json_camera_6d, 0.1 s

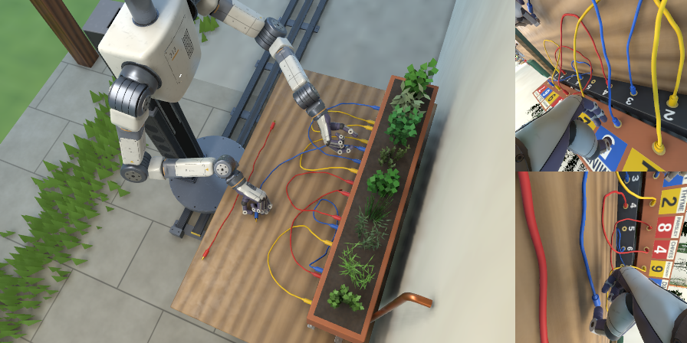R -2 162 1489, 4 95 31, 99 0 -13, 16, tips 17 25 107, 17 68 108, 7 44 74, -10 40 66, -21 39 60. L 325 -106 1404, 96 28 -6, 27 -94 -20, 27, tips 15 -26 124, 24 -68 125, 6 -68 125, -10 -40 66, -21 -39 59. Base. Camera 1422, -10 -42 -90
{"right": {"position": [-0.002, 0.162, 1.489], "rotation": [0.120, -0.311, 0.943, 0.992, -0.002, -0.127], "gripper": 0.016, "thumb": [0.017, 0.025, 0.107], "index": [0.017, 0.068, 0.108], "middle": [0.007, 0.044, 0.074], "ring": [-0.010, 0.040, 0.066], "little": [-0.021, 0.039, 0.060]}, "left": {"position": [0.325, -0.106, 1.404], "rotation": [0.114, -0.173, 0.978, 0.265, -0.944, -0.198], "gripper": 0.027, "thumb": [0.015, -0.026, 0.124], "index": [0.024, -0.068, 0.125], "middle": [0.006, -0.068, 0.125], "ring": [-0.010, -0.040, 0.066], "little": [-0.021, -0.039, 0.059]}, "base": [0.000, 0.000, 0.000]}

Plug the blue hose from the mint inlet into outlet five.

{"right": {"position": [-0.001, 0.166, 1.497], "rotation": [0.119, -0.311, 0.943, 0.992, -0.002, -0.126], "gripper": 0.008, "thumb": [0.017, 0.030, 0.107], "index": [0.018, 0.063, 0.108], "middle": [0.006, 0.044, 0.074], "ring": [-0.010, 0.040, 0.066], "little": [-0.021, 0.039, 0.060]}, "left": {"position": [0.326, -0.106, 1.404], "rotation": [0.114, -0.173, 0.978, 0.265, -0.944, -0.198], "gripper": 0.027, "thumb": [0.015, -0.026, 0.124], "index": [0.024, -0.068, 0.125], "middle": [0.006, -0.068, 0.125], "ring": [-0.010, -0.041, 0.066], "little": [-0.021, -0.039, 0.059]}, "base": [0.000, 0.000, 0.000]}
